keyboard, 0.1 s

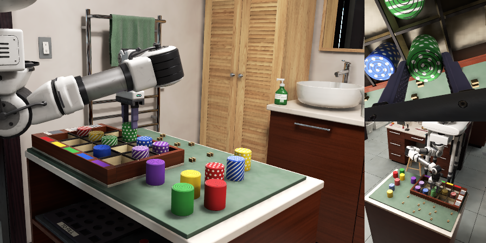R -173 289 1250, 0 100 0, -64 0 77, 47. Base. Camera 405, 1 22 98, 100 -3 0

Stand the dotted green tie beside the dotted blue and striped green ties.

> f9 x3
